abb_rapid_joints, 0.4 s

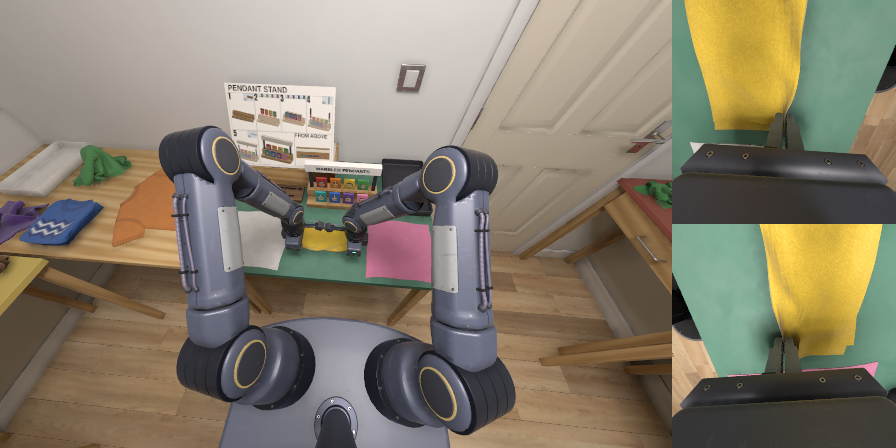R joints -19 61 4 99 -46 33 -28, 447 -21 14, 5 0 -100, 100 0 5, 3. L joints -6 50 -8 107 -34 25 -58, 447 182 14, 3 0 -100, -100 0 -3, 4. Torso joints 555. Base. Head 5 55. Camera 44 7 758, 57 5 -82, 9 -100 0
T_ROB_R: MoveAbsJ [-18.5,60.6,3.7,99.4,-45.9,33.1,-28.4], vmax, fine, tool0;
T_ROB_R: g_MoveTo 2.8;
T_ROB_L: MoveAbsJ [-6.0,50.5,-8.5,107.3,-34.3,24.8,-58.0], vmax, fine, tool0;
T_ROB_L: g_MoveTo 3.7;
Set_torso [555.4];
Set_base [0.0,0.0,0.0];
Set_head [5.1,55.0];

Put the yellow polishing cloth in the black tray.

T_ROB_R: MoveAbsJ [-18.2,60.4,3.9,99.1,-45.7,33.5,-28.9], vmax, fine, tool0;
T_ROB_R: g_MoveTo 5.5;
T_ROB_L: MoveAbsJ [-5.8,50.3,-8.2,107.1,-34.2,25.2,-58.3], vmax, fine, tool0;
T_ROB_L: g_MoveTo 5.6;
Set_base [0.1,0.0,0.0];
Set_head [5.1,54.9];
